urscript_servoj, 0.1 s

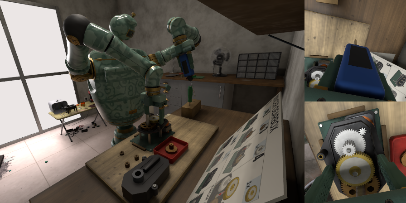R joints 129 10 -129 106 134 -64 172, 429 -46 115, -1 -1 -100, 98 20 -1, 72. L joints 132 44 -93 119 142 -117 35, 433 180 321, 30 6 -95, 93 19 30, 42. Torso joints 312. Base. Camera 893 -402 390, -76 57 -31, 62 79 -6
servoj([2.2437, 0.1682, -2.2458, 1.8414, 2.3313, -1.1153, 3.0032]) # right
rq_move(88) # right
servoj([2.2992, 0.7632, -1.6275, 2.0711, 2.4837, -2.0377, 0.6070]) # left
rq_move(158) # left
set_torso([0.312])
set_base([0.000, 0.000, 0.0000])

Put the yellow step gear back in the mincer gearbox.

servoj([2.2443, 0.1706, -2.2455, 1.8439, 2.3291, -1.1132, 3.0035]) # right
rq_move(81) # right
servoj([2.3020, 0.7616, -1.6275, 2.0705, 2.4866, -2.0390, 0.6084]) # left
rq_move(181) # left
set_base([0.000, 0.000, -0.0001])
